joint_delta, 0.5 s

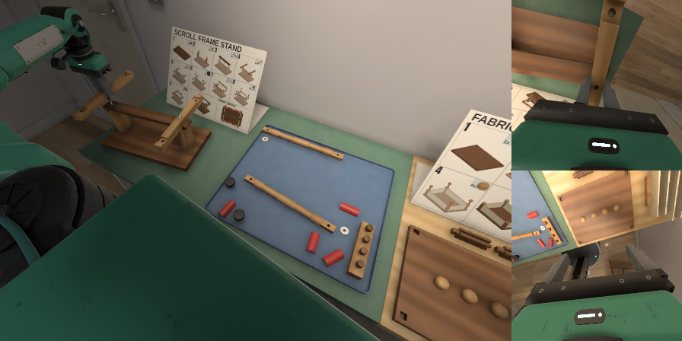R joints 116 65 -93 118 -70 103 -125, 462 -318 388, 0 0 -100, 0 -100 0, 110. L joints 102 96 -105 64 -90 87 -14, 358 860 189, 0 -1 -100, -30 95 0, 23. Torso joints 668. Base. Head 37 53. Camera 113 46 651, 48 36 -80, 60 -80 0

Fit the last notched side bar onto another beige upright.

L490497490493509482495477 B500500500 E499500
